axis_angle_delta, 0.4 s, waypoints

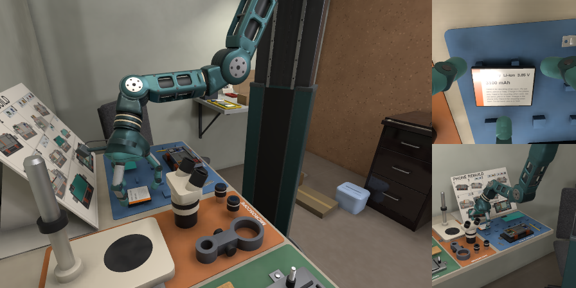R 456 -202 835, -1 0 -100, -92 -40 0, 82, tips 0 -49 153, 43 25 153, -43 25 153. Base. Camera 769 213 1160, -80 -46 -38, -50 86 2

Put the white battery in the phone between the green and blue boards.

position: 0.2 0.0 -0.1; rotation: 0.05 -0.61 0.79 0.7; gripper: 8.2; thumb: 0.0 0.1 0.0; index: 0.0 0.0 0.0; middle: 0.1 0.0 0.0
